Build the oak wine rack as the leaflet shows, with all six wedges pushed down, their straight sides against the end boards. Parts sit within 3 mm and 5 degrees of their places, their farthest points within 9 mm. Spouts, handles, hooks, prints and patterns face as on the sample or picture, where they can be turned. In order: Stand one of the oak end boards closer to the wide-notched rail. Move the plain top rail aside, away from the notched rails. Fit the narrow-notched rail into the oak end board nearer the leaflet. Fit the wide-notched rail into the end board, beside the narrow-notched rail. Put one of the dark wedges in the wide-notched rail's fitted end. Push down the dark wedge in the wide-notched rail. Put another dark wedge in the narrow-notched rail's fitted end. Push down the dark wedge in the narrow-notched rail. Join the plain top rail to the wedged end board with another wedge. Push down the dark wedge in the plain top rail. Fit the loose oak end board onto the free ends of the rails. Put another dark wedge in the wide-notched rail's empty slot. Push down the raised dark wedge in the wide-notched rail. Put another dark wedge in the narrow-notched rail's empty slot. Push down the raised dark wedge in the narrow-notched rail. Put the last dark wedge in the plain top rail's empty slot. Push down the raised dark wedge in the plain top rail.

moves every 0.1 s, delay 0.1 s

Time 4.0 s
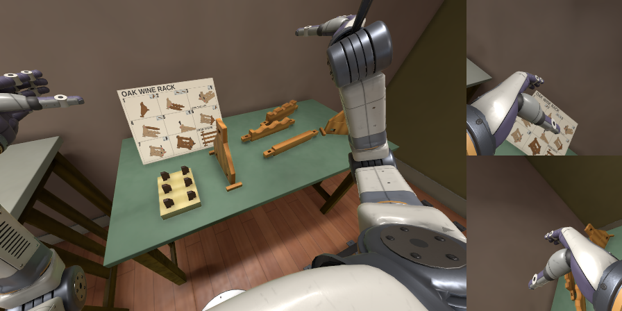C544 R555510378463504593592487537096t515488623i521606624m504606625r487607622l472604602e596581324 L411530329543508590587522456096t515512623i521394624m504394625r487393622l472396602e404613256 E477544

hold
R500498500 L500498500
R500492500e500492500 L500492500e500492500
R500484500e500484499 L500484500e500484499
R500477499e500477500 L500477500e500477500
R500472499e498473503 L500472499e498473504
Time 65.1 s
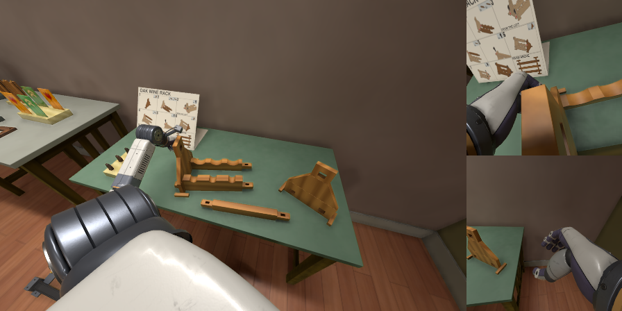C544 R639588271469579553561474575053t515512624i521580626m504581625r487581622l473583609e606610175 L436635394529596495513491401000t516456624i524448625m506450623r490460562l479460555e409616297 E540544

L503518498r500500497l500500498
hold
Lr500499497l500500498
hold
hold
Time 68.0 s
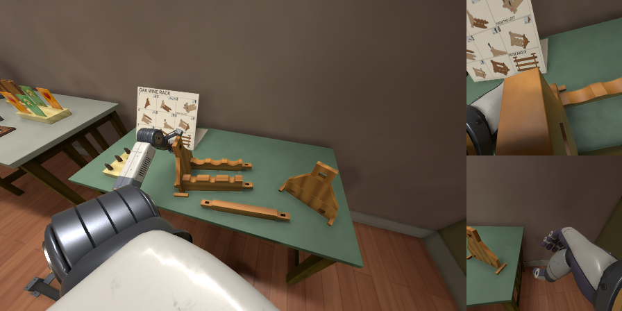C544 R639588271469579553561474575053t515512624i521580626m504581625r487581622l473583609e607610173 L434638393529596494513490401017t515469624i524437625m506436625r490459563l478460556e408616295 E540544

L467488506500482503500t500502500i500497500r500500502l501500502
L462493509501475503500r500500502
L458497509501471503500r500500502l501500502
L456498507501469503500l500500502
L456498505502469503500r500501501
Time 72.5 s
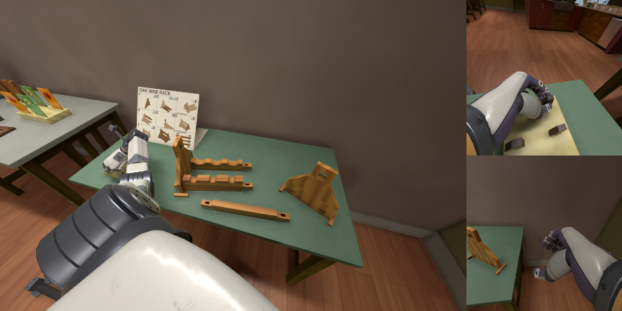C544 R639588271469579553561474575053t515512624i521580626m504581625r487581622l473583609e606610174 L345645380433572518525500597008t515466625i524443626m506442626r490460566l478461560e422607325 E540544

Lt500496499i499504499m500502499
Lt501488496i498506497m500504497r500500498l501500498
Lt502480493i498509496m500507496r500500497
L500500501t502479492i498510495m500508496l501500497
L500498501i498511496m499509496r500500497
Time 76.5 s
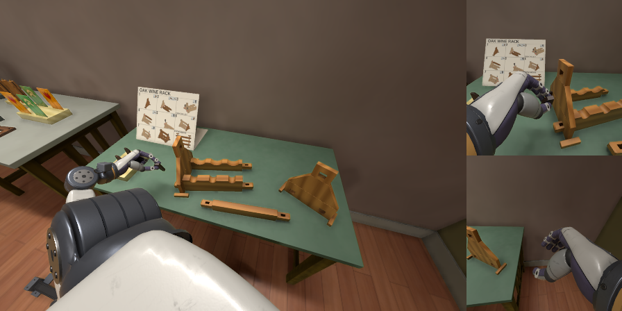C544 R639588271469579553561474575053t515512624i521580626m504581625r487581622l473583609e606610174 L425618356567570525501533406005t515464624i524445626m506444625r490457556l478458551e417624250 E540544

L514514497
L506510499
hold
hold
hold
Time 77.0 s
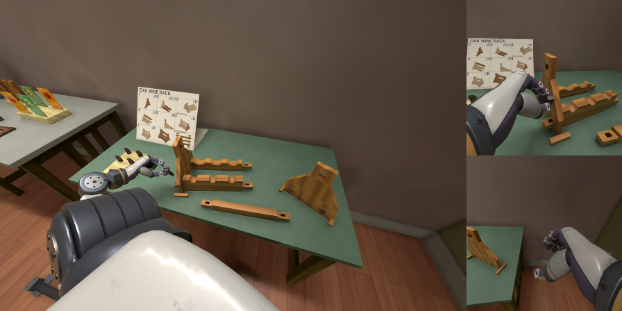C544 R639588271469579553561474575053t515512624i521580626m504581625r487581622l473583609e606610174 L430623355569569523496535406005t515464624i524445626m506444625r490457556l478458551e420626249 E540544

hold
L502508501
L505517502499499499500
L508526503498497498500
L508530504498496498500
L507528503
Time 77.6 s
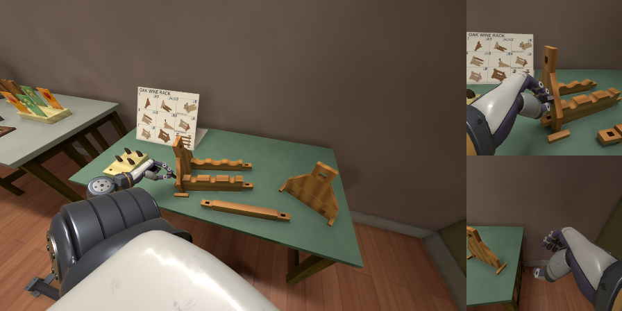C544 R639588271469579553561474575053t515512624i521580626m504581625r487581622l473583609e606610174 L432632356570568523500533405005t515464624i524445626m506444625r490457556l478458551e425628248 E540544

L504521502499498500500
L501514500
L500508499
L500504497
L500501496
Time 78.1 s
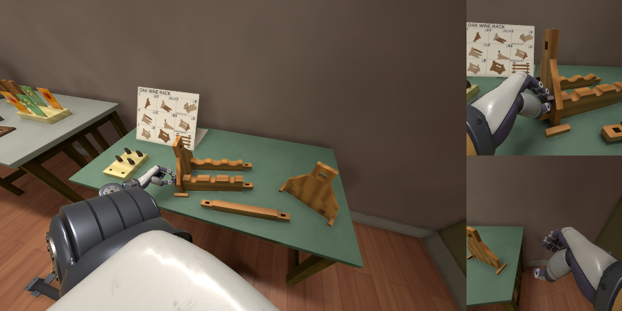C544 R639588271469579553561474575053t515512624i521580626m504581625r487581622l473583609e606610174 L433638356570568524502532405005t515464624i524445626m506444625r490457556l478458551e428629248 E540544

L500500497496500501500
L500499501492500501500
L500499505488500501500
L500499508485500501500
L501500510483500501500
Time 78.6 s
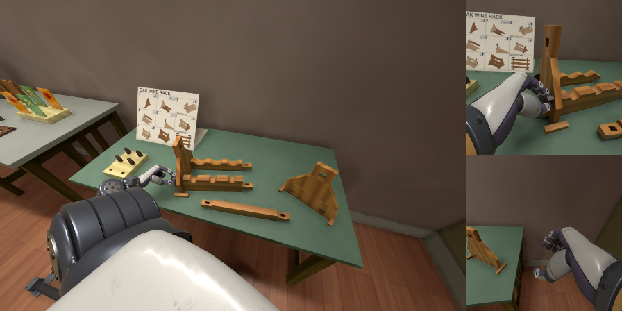C544 R639588271469579553561474575053t515512624i521580626m504581625r487581622l473583609e606610174 L433638357569571514502517402005t515464624i524446626m506444625r490457556l478458551e422627250 E540544

L501502510484500502500
L501505509487500502500
L501509507491500502500
hold
L501507501
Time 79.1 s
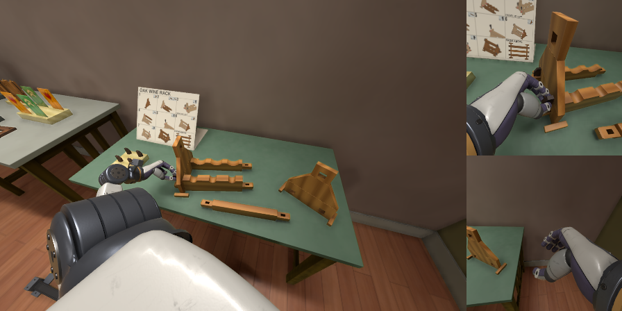C544 R639588271469579553561474575053t515512624i521580626m504581625r487581622l473583609e606610174 L433639360567574500502499400004t516464624i524445626m506444625r490457556l478458551e413624258 E540544

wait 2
L501504500t501490497i499506498m500505498
L502502500t499500500i500501500m500501500
L502501500t500502500i500498500m500498500
L501500500t500504500i500496500m500496500
L501496499499500504500t500506500i500489500m500492500r500501502l500501501
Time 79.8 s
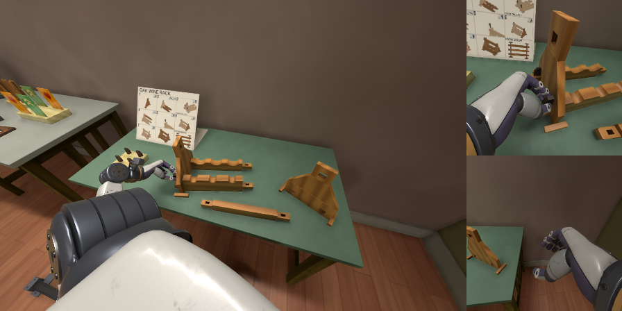C544 R639588271469579553561474575053t515512624i521580626m504581625r487581622l473583609e606610174 L434639360567575500501498400009t516467624i524443626m506442625r490457556l478458551e413624258 E540544

L502491499498499508500t500506500i500490500r501503503l501503503
L502486500497498511500t500502500i500495499m500496500r500502506l500501504
L502484500497498513500i499499500r500501504l501502504
L502486500497498515500i499501500l501501506
L502490500496498516500t499499500i500501500r500499504
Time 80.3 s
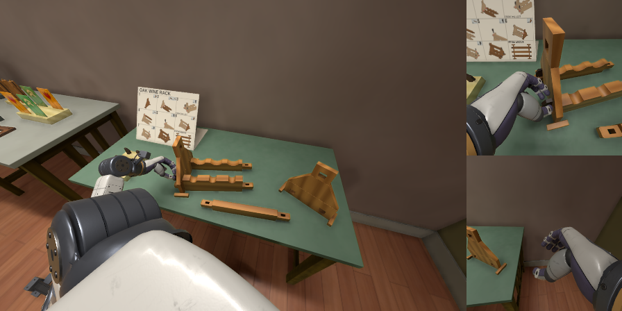C544 R639588271469579553561474575053t515512624i521580626m504581625r487581622l473583609e606610174 L434633360551586497505494400021t516471624i524435626m506436625r490460561l478461556e407619260 E540544

L502493500496497515500l500499503
L502495500496498515500t500495500i500506500m500505500r500500504l500500501
L502497500497498512500i500505500r500501502
L502498500498499510500i500505500m500505500
Lt500496500i500506500m500505500
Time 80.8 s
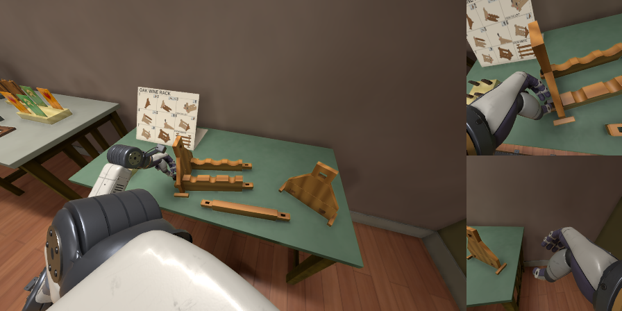C544 R639588271469579553561474575053t515512624i521580626m504581625r487581622l473583609e606610174 L434631360530595494511490401011t516466624i524441625m506441625r490460566l478461559e402615265 E540544

L500500500499500502500t499496500m501505500
L500502500t499496500i500506500m501505500
L500503500t500496500i500506500m500505500
L501506500t500496500m500504500
L502508500t500496500
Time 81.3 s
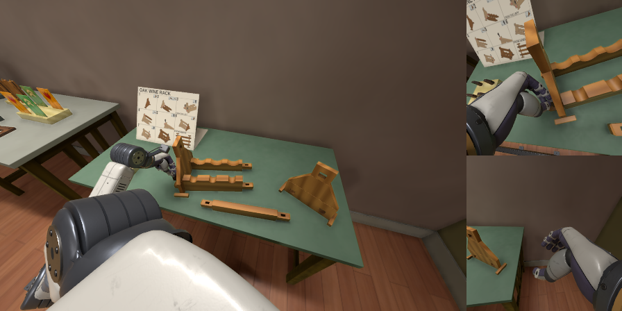C544 R639588271469579553561474575053t515512624i521580626m504581625r487581622l473583609e606610174 L434632360528596493511489401000t515461624i524449626m506449625r490460566l478461559e402615265 E540544

L503510501t500498499i499502499m500501499
L503512501t501492497i499504498m500503499r500500498l501499499
L502514500t501486495i498506497m499505498r500500497l501500497
L502516498t501484494i498507497m499505498
L502518500t501485495i498506498r500500497l501500497
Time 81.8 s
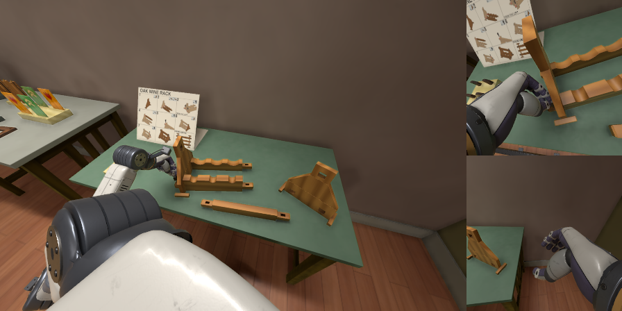C544 R639588271469579553561474575053t515512624i521580626m504581625r487581622l473583609e606610175 L434634361528596494511490401000t515459624i523451625m506452624r490460563l479461557e402616265 E540544

L502518502i498508497m500505498r500500497
L502518501l501499498
L502517499r500500497l500500498
L502516498
Lr500499497l500500498
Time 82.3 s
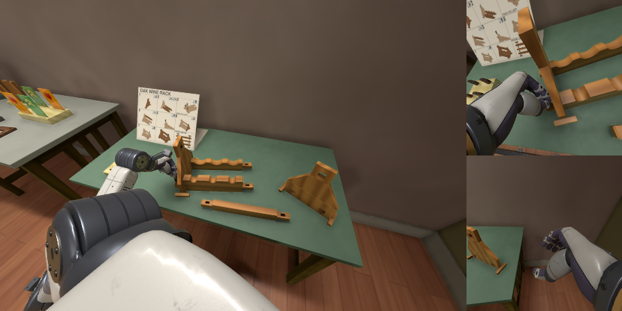C544 R639588271469579553561474575053t515512624i521580626m504581625r487581622l473583609e606610175 L435637361529596494511490401000t516459624i524452625m506453624r490460559l479461554e403617265 E540544

hold
hold
L501516499r500499498l500499499
L501520499
L501523498
L501523498r499499499l500499499
